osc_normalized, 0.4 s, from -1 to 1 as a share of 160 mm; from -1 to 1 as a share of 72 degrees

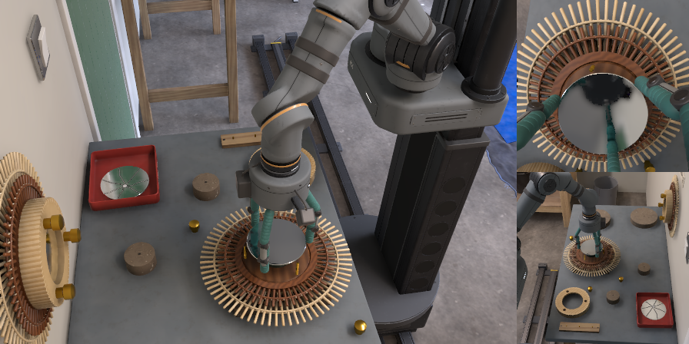R 408 385 91, 1 1 -100, 50 87 1, 108. Camera 544 1011 886, -12 -71 -69, -99 16 0

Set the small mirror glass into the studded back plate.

[-0.001, -0.001, -0.050, 0.000, 0.000, 0.000, -0.60]
